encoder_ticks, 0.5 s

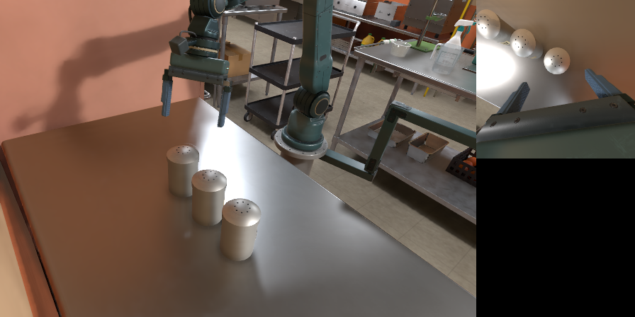R joints 21 10 99 -23 55 -24, 440 -87 168, 30 13 -95, 40 -91 0, 110. Camera 892 314 496, -69 -43 -58, -58 81 10
2282,2157,3177,1787,2674,1778,110

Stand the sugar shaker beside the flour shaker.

2284,2151,3174,1779,2684,1785,110
